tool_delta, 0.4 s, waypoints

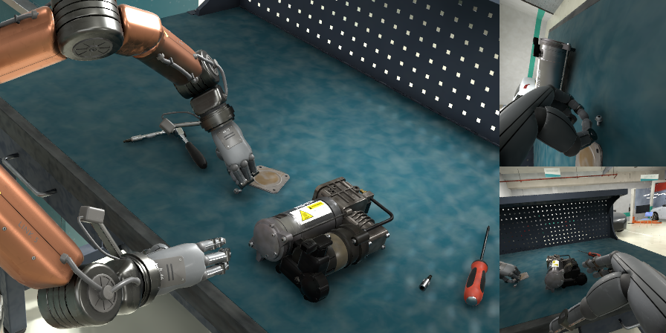R -23 697 866, 2 51 86, 98 -18 8, 81, tips 13 -10 103, 18 89 104, 3 90 105, -11 90 102. L 62 852 1264, 30 94 17, -49 0 87, 0, tips 15 -31 90, 16 -44 92, 5 -36 62, -8 -34 56. Camera 874, 5 54 84, 100 -9 0

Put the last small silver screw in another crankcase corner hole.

R500500500 L500500500500500500510t499508500i498488500m500500500r500500500
